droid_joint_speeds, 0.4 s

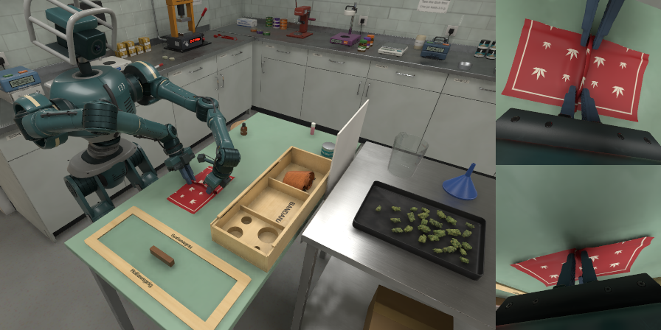R joints 107 -10 -122 102 -108 62 118, 397 86 16, 45 2 -89, -3 100 0, 13. L joints 79 10 -88 50 -80 103 -137, 500 88 16, -45 -2 -89, -4 100 0, 12. Torso joints 405. Base. Camera 1103 -537 763, -46 66 -59, 82 57 0

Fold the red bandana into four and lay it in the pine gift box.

[0.07, 0.04, 0.07, 0.05, 0.08, 0.04, -0.05, 0.95, 0.05, 0.03, 0.02, 0.06, 0.03, 0.05, 0.05, 0.95, 0.001, 0.000, 0.000, 0.000]
